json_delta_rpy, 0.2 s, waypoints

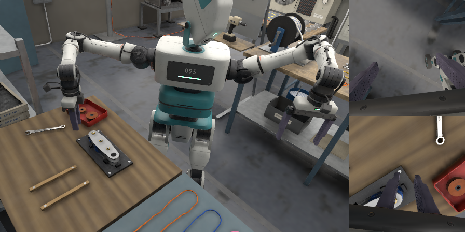R 331 -461 86, 0 0 -100, -99 -17 0, 32. L 398 429 242, 0 0 -100, 0 -100 0, 128. Base. Camera 1155 -7 845, -79 -3 -61, -11 99 9

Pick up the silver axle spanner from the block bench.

{"right": {"position": {"x": -5.5, "y": -47.0, "z": -7.0}, "rotation": {"roll": -0.5, "pitch": -0.1, "yaw": 4.5}}, "left": {"position": {"x": 0.1, "y": 0.0, "z": -0.1}}, "base": {"forward": 0.1, "left": 0.1, "turn_left": 0.0}}
